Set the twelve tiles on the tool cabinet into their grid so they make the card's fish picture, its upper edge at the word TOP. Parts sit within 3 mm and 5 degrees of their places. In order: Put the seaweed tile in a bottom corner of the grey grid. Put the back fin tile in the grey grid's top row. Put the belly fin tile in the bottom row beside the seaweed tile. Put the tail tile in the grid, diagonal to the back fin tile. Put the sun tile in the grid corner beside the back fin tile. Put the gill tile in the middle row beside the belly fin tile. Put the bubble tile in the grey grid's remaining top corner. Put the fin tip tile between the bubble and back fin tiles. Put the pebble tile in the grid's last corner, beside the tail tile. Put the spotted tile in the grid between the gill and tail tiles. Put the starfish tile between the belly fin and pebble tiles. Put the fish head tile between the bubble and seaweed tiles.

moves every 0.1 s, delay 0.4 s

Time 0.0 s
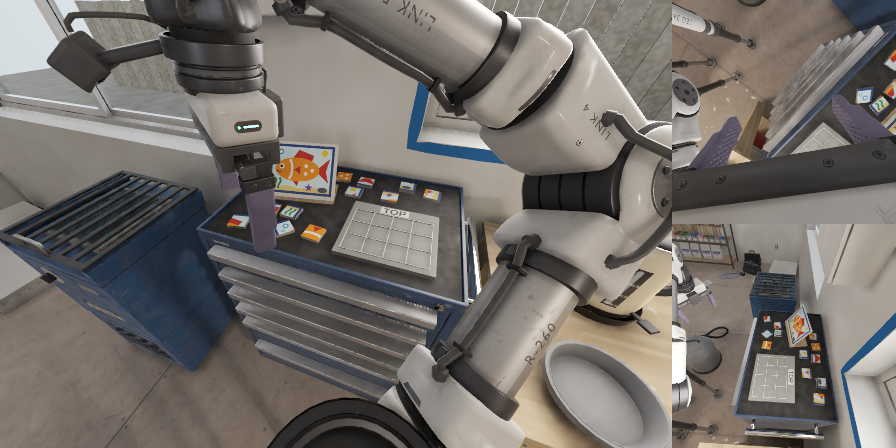C541 R474545306490600499446496584110e559530297

hold
R500497500
R500490500e500491500
R500482500e500482500
R500476500e500476500
R500476500e500477500
R500479500e500478500
R500487500e501484500
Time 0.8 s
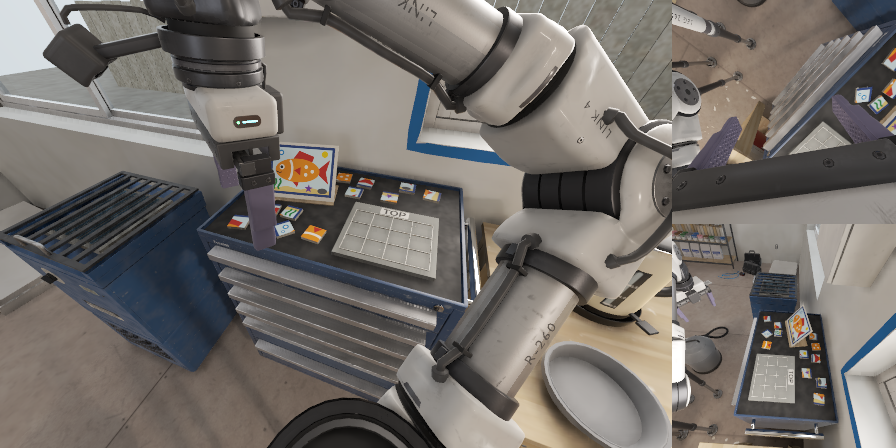C541 R474545306490600499446496584110e559531297

hold
hold
hold
hold
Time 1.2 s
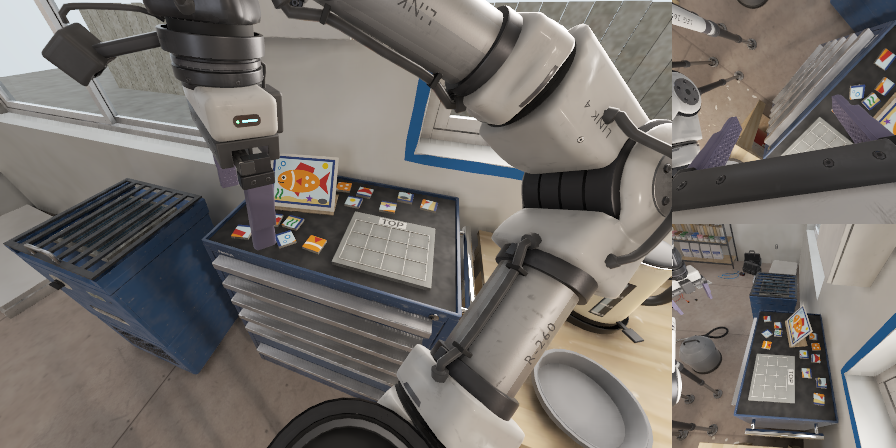C541 R474545306490600499445496584110e559530297

hold
R500500500
R501501502500502501500
R504504506500505503500e508503494
R507506511500508504500e514505488
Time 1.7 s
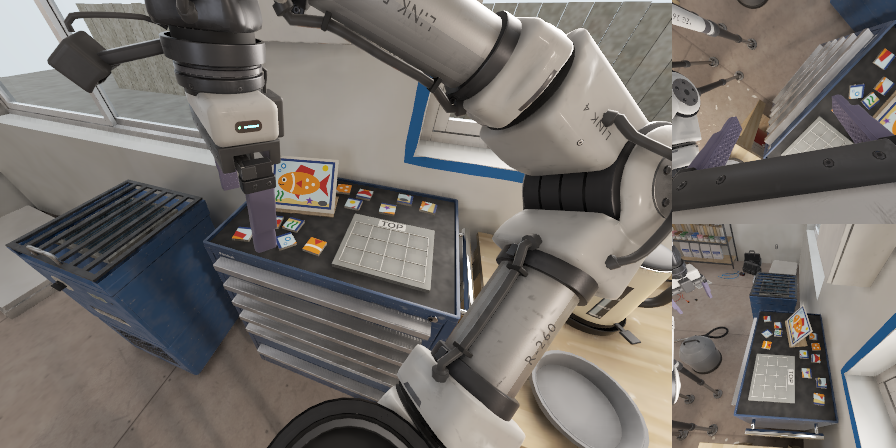C541 R474545306490600499446496584110e559530297

R511509516500512506500e519507482
R515511520500515508500e524509477
R520512523500518510500e528511470
R524513526501520511500e529513464
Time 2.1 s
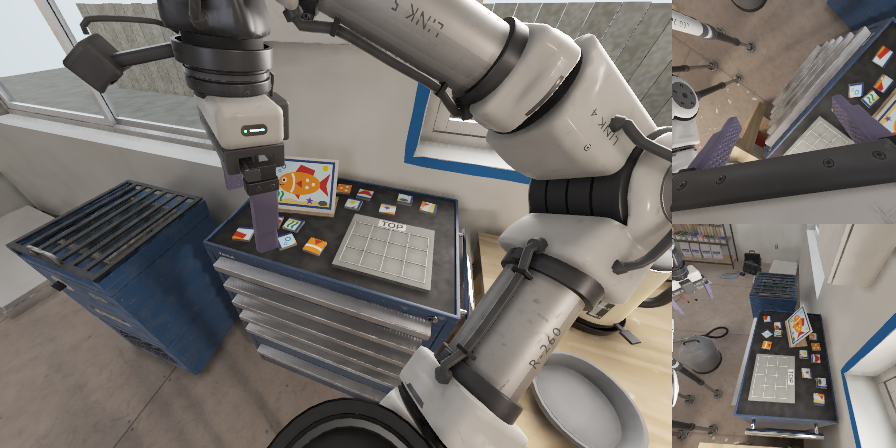C541 R475547308487599499451494587110e562531295

R529514527502522512500e529515459
R533514527503523512500e528515454
R537514525504524512500e525515450
R539513523504524512500e521515448
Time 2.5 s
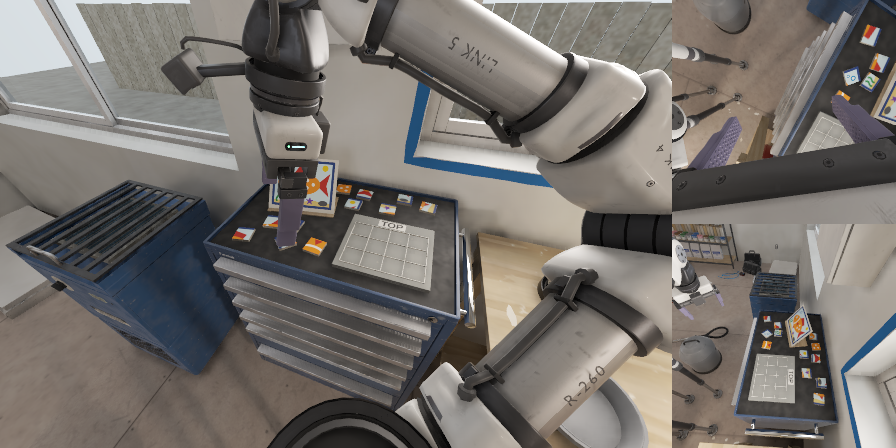C541 R482551316476597503471490595110e570534287

R541511520505523512500e517516448
R541509516505521511500e513515449
R539508512505519509500e509514453
R535507509505517508500e505512458
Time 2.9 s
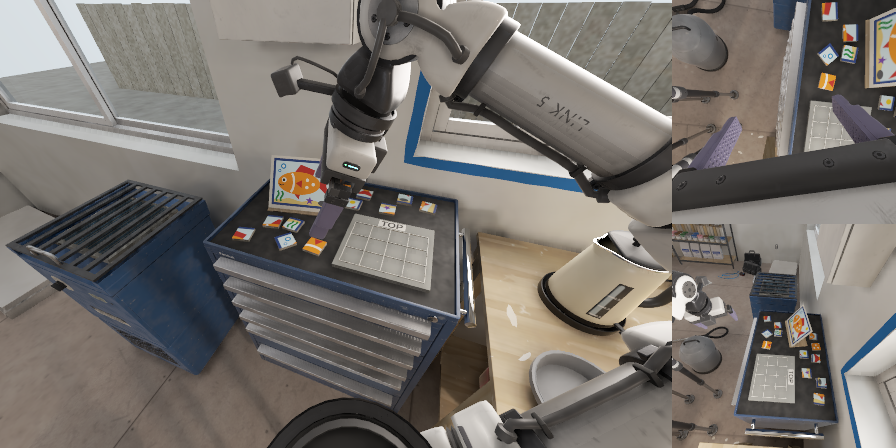C541 R496557327463591517505484599110e581540269

R530505507505514506500e502509464
R524503504504511505500e500507472
R516502502503507503500e500505481
R508502501
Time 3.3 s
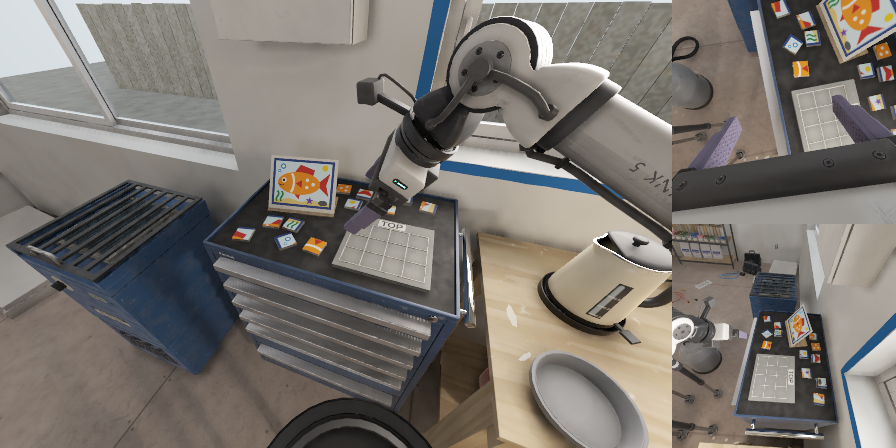C541 R512561333458584535536480591110e587546248

R503501501500501500500
hold
hold
hold
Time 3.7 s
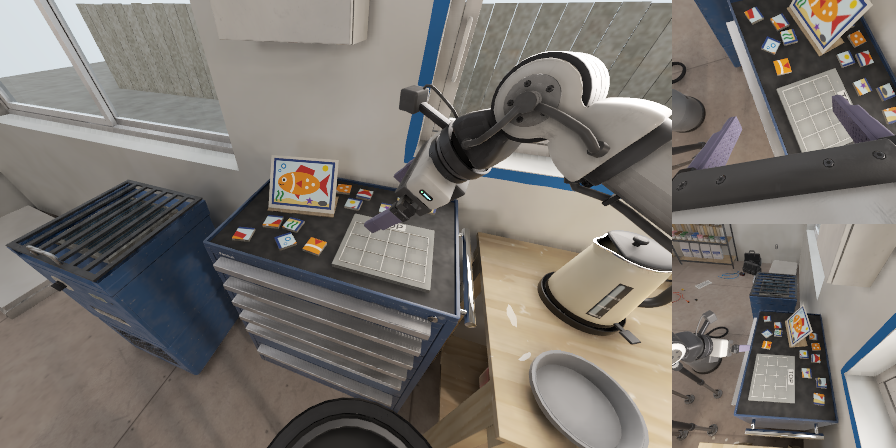C541 R521562335458579545549479584110e587550236

R496503504495500503460
R493506508491499507460
R491509510488499509460
R490510511489499509500
R483517519493499506460
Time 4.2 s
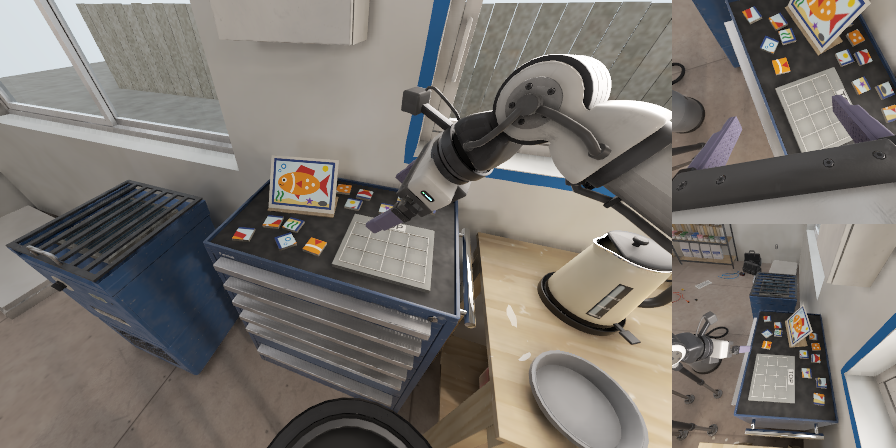C541 R521562335458579545550479584110e587550235

R474526528498498504472
R469531533501498503500
R468531533503498503500
R469530533503498503500
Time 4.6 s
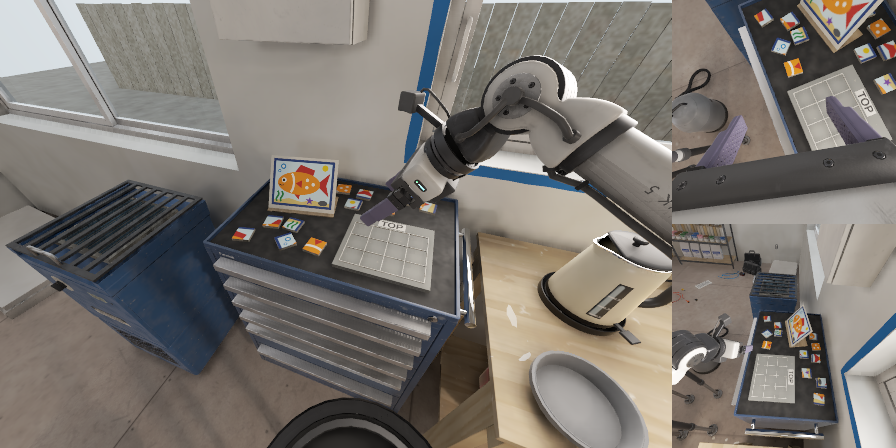C541 R518566339449580533550497586089e588550244

R469531533503498504500
R469531534502498504500
R468531534502498503500
R468531534502498503500
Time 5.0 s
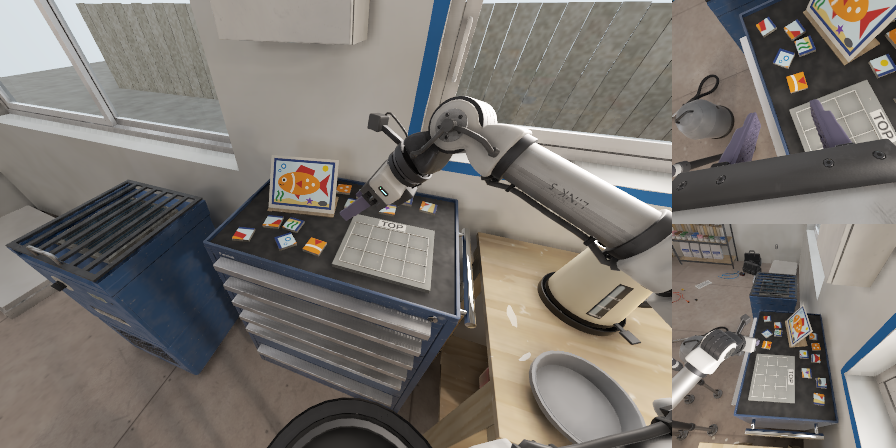C541 R506577351444577530548500588061e588552259

R469531533502498503500
R469531533502499504500
R469530534503499504500
R469531534503498503500
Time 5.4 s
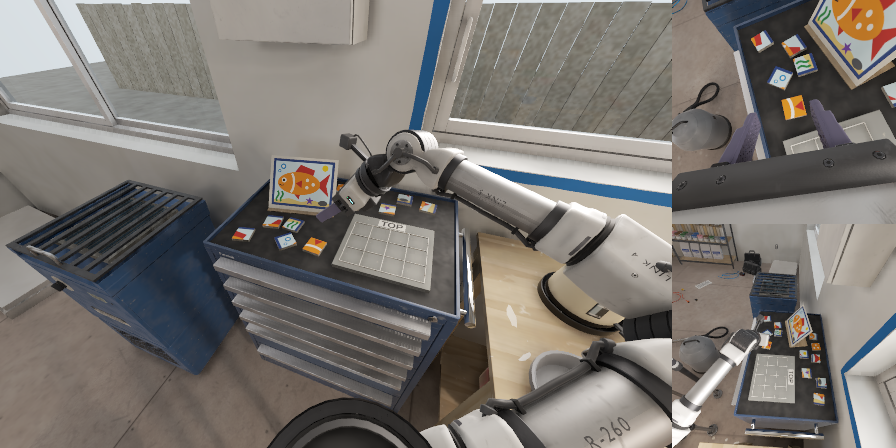C541 R493590364439574530544500590061e585557276

R469530533502498503500
R471525531502498504500
R476519527502498504500
R482516520502499503500
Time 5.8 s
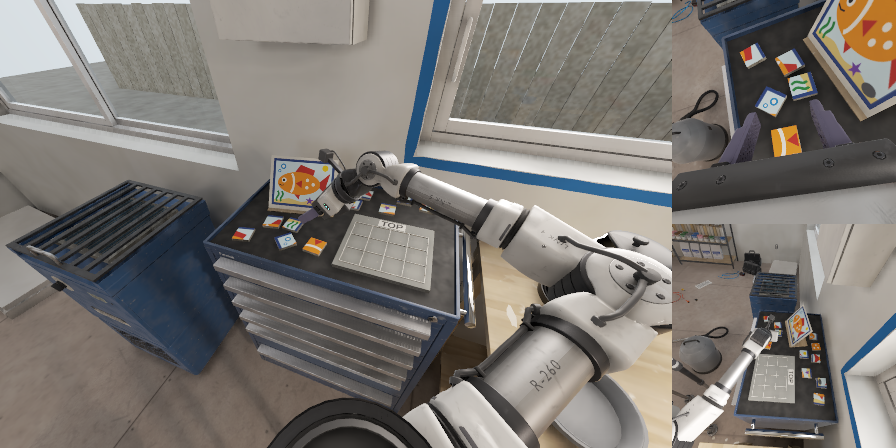C541 R478605379434569530542500591061e577567296

R488515514502499502500
R494510507
hold
R500500500
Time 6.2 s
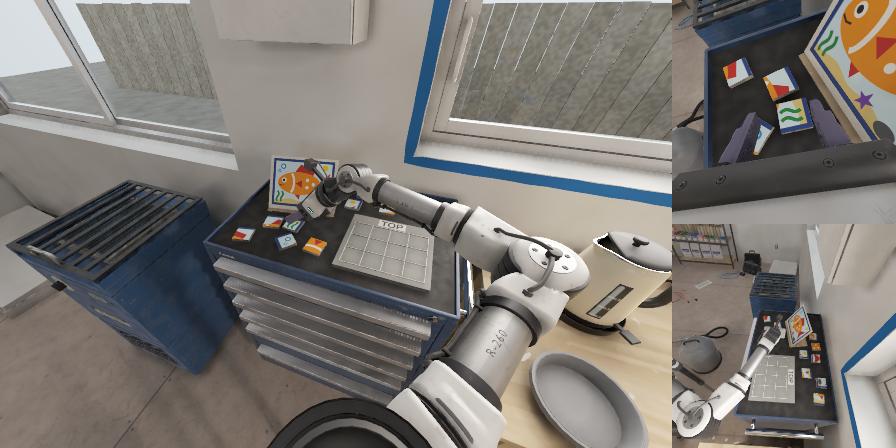C541 R468614390431566529538500592061e571574306

hold
R501501500
R502507499
R503512499
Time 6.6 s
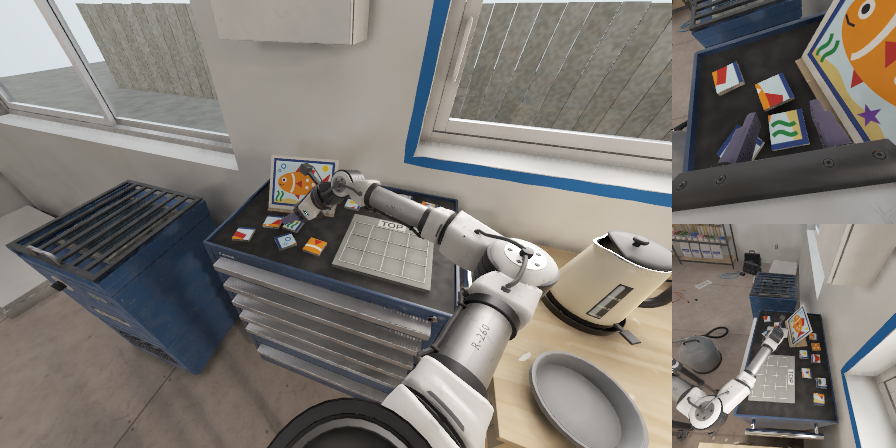C541 R465618393429564529538500593061e568578309

R502513499
R501509500
R500506500
R500504500
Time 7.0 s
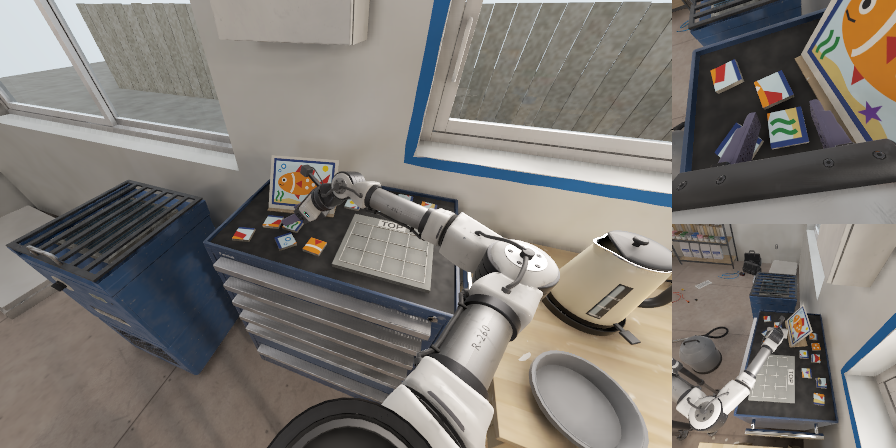C541 R465620393429564529538499593061e568578309

R500504500
R500504500
hold
R499502500
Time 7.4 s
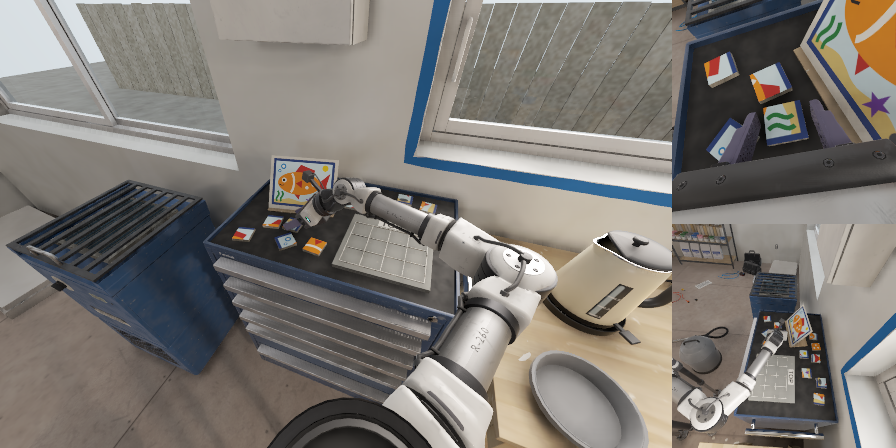C541 R466623393429564529538499593061e569580308

R500501500500500500460
R500500500499500500460
R500499500500500500460
R500500500500500500460
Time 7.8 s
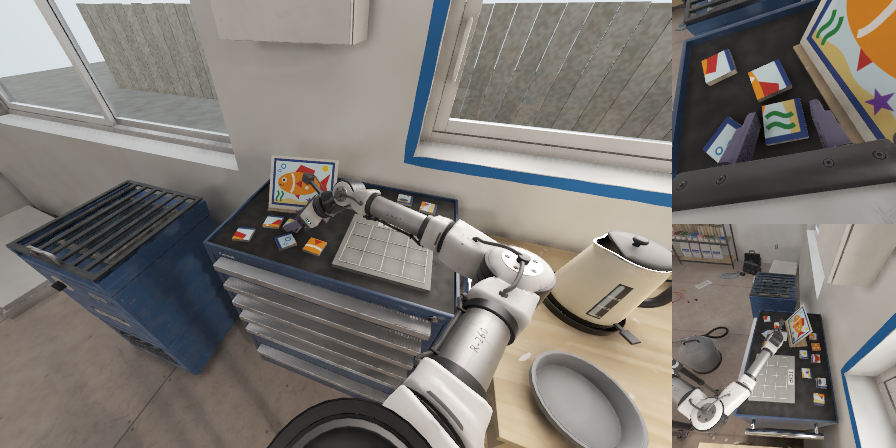C541 R466625393429564529538499593061e569581308

R500500500500500500490
R500500500500500500490
R500500500500500500490
hold
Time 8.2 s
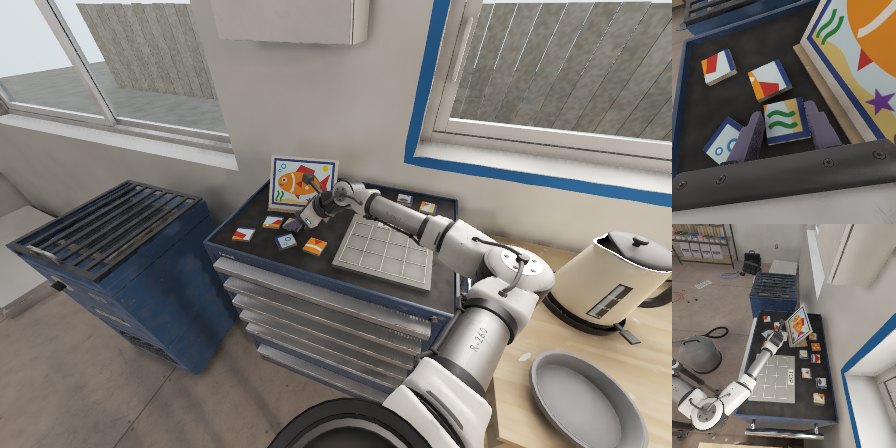C541 R466625393429564529538500593049e568581309

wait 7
R500490500
R500480500
R502473498500505500500e504475495
R505473496500510500500e506466491
R508480495500515500500e507457486
R510490494500519500500
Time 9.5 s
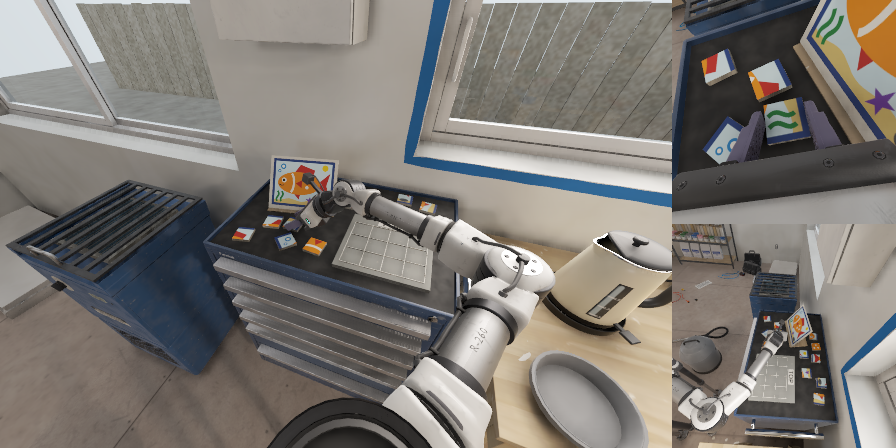C541 R466624393429564529538500593049e569581308

R510497494500521500500e498445484
R511499493500520500500e496458487
R510500492500520500500e500480490
R511500493500521500500e505499493
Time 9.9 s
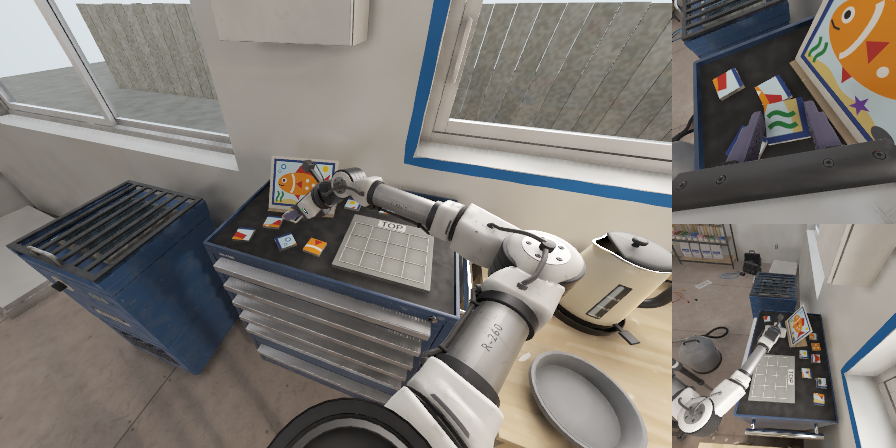C541 R468614392433565537549500587049e571568305

R512500494500521500500e507510496
R512500494500521501500e506514499
R512500494500521501500
R512499494500521500500
